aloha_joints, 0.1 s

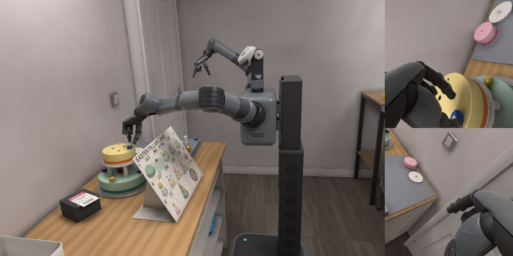R joints 120 111 -86 83 119 -92 -22, 461 -528 435, -1 0 -100, 90 43 -1, 71, tips 17 -13 122, 29 104 124, 6 43 75, -13 40 66. L joints 114 90 -113 116 77 -44 25, 629 294 237, 17 24 -96, -90 44 -5, 19, tips 17 -22 123, 26 -71 125, 6 -44 67, -13 -41 60. Torso joints 618. Base. Camera -22 1496 671, 26 -92 -29, -96 -25 -8
[1.993, 1.573, -1.967, 2.018, 1.345, -0.763, 0.441, 0.20, 0.017, -0.022, 0.123, 0.026, -0.071, 0.125, 0.006, -0.044, 0.067, -0.013, -0.041, 0.060, 2.088, 1.941, -1.503, 1.441, 2.083, -1.602, -0.383, 0.74, 0.017, -0.013, 0.122, 0.029, 0.104, 0.124, 0.006, 0.043, 0.075, -0.013, 0.040, 0.066, 0.618, 0.000, 0.000, 0.000]

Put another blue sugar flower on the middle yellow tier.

[1.992, 1.530, -1.955, 2.095, 1.281, -0.769, 0.558, 0.22, 0.017, -0.021, 0.123, 0.026, -0.072, 0.125, 0.006, -0.044, 0.072, -0.013, -0.040, 0.065, 2.086, 1.942, -1.505, 1.442, 2.083, -1.600, -0.385, 0.73, 0.016, -0.013, 0.122, 0.029, 0.105, 0.124, 0.006, 0.043, 0.075, -0.013, 0.040, 0.066, 0.618, 0.000, 0.000, 0.000]
